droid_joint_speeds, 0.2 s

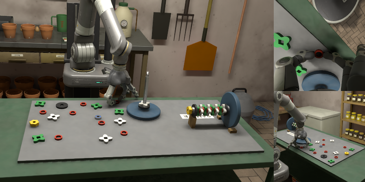R joints -17 8 6 123 -17 57 -123, 440 163 15, 0 -1 -100, -68 73 0, 24, tips 0 -26 157, 30 120 161, 0 21 159, -30 120 161. Torso joints 620. Base. Camera 1807 -28 713, -89 19 -41, 16 98 9

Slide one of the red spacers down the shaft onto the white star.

[0.00, -0.03, 0.00, -0.02, -0.01, 0.06, -0.02, 0.94, 0.000, 0.006, 0.002, 0.000, -0.017, 0.012, 0.000, 0.000, 0.000, 0.000, -0.017, 0.014, 0.000, 0.000, 0.000, 0.00]
